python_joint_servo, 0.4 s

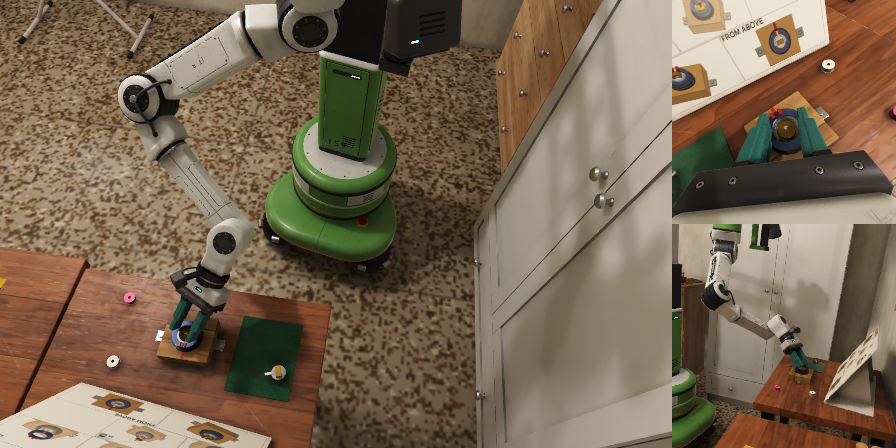R joints 65 67 -134 110 -8 -66 -73, 846 -86 71, 74 -21 -64, -27 -96 0, 36. Torso joints 511. Base. Camera 1076 276 1062, -51 -12 -85, -32 95 5
arm.servo_j([1.137, 1.161, -2.333, 1.919, -0.136, -1.157, -1.279])
arm.gripper.move(0.036)
torso.move(0.511)
base.move(0.000, 0.000, 0.000)

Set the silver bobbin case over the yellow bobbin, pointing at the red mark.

arm.servo_j([1.029, 1.105, -2.238, 1.968, -0.039, -1.403, -1.262])
arm.gripper.move(0.058)
